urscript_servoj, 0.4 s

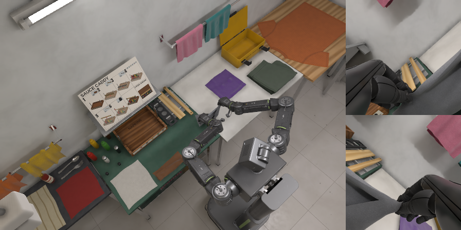R joints 67 67 -90 110 11 -44 82, 577 -289 161, 37 0 -93, 93 0 37, 0, tips 13 39 105, 20 47 107, 4 42 107, -10 38 102, -23 39 92. L joints 74 0 -99 82 15 -81 97, 575 -114 162, 37 0 -93, -93 0 -37, 0, tips 12 -34 106, 18 -43 106, 3 -41 107, -10 -39 102, -23 -40 92. Torso joints 779. Base. Camera -64 469 1821, 43 -23 -87, -63 -77 -10
servoj([1.1656, 1.1659, -1.5675, 1.9273, 0.1963, -0.7666, 1.4254]) # right
rq_move(255) # right
set_thumb([0.013, 0.039, 0.105]) # right
set_index([0.020, 0.047, 0.107]) # right
set_middle([0.004, 0.042, 0.107]) # right
set_ring([-0.010, 0.038, 0.102]) # right
set_little([-0.023, 0.039, 0.092]) # right
servoj([1.2941, 0.0000, -1.7220, 1.4392, 0.2657, -1.4051, 1.6846]) # left
rq_move(255) # left
set_thumb([0.012, -0.034, 0.106]) # left
set_index([0.018, -0.043, 0.106]) # left
set_middle([0.003, -0.041, 0.107]) # left
set_ring([-0.010, -0.039, 0.102]) # left
set_little([-0.023, -0.040, 0.092]) # left
set_torso([0.779])
set_base([0.000, 0.000, 0.0000])

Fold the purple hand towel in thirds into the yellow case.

servoj([1.1125, 1.1755, -1.5857, 1.9886, 0.1522, -0.8146, 1.4655]) # right
set_thumb([0.014, 0.057, 0.098]) # right
set_index([0.016, 0.034, 0.102]) # right
set_middle([0.004, 0.035, 0.103]) # right
servoj([1.3430, 0.0162, -1.8520, 1.5261, 0.3429, -1.4197, 1.8147]) # left
set_thumb([0.014, -0.055, 0.098]) # left
set_index([0.016, -0.031, 0.101]) # left
set_middle([0.004, -0.034, 0.103]) # left
